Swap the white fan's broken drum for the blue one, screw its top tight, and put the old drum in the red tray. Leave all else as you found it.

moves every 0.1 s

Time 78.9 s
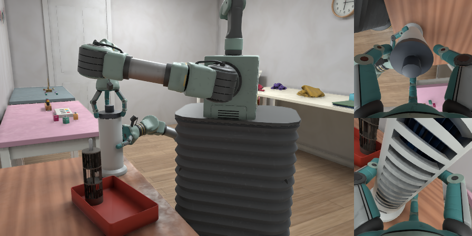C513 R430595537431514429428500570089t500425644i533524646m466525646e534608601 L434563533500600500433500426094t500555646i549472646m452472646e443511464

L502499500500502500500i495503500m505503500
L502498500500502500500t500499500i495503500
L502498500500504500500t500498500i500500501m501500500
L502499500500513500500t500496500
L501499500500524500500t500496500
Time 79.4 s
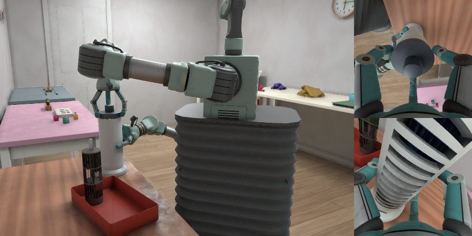C513 R430595537431514429428500570089t500425644i533524646m466525646e534608601 L434563533500600500429500430090t500553646i547473647m455474646e443510464

L501499500500540500500t500495500
L501499500500553500500t500494500i492505499m509505499
L501499500500562500500t500480497i474515494m527515494
L501499500500565500500t500467492i458524486m542524485
L501499500500566500500t500463489i455526482m546525481
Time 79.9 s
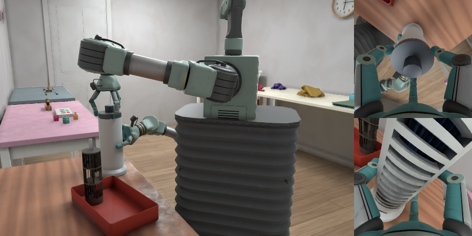C513 R430595537431514429428500570089t500425644i533524646m466525646e534608601 L434563533500600500400500496084t500549646i545474646m456476646e444506464

L501499499500565500500i456525483
L501499499500565500500
L501499499500565500500
L501499499500566500500
L501499499500566500500
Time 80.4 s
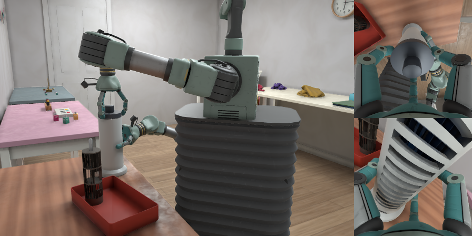C513 R430595537431514429428500570089t500425644i533524646m466525646e534608601 L434563533500600500440500580083t500548646i544474646m456476646e445502464

Rt501551499i477467485m512468490 L501499499500566500500
L500499499500565501500
L500499499500565501500
L500499499500565501500
L500499499500566500500
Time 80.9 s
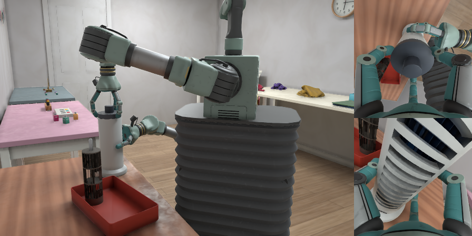C513 R430595537431514429428500570089t500425644i533524646m466525646e534608601 L435563533500600500531500595083t500548646i544474646m456476646e446499464

L500499499500566501500
L500499499500566501500
L500499499500565501500
L500499499500565501500
L500499500500564501500
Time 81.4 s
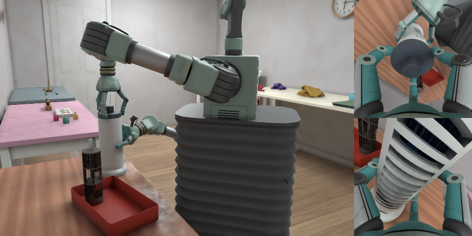C513 R430595537431514429429500570089t500425644i533524646m466525646e534608600 L435563533501600500593500538083t500548646i544474646m456476646e447496465

L500499500500556501500
L500499499500544500500i459528483m548520481
L500499498500529500500i470535485m556512481
Li477541485m562507480
Lt500467491i480545485m564504480
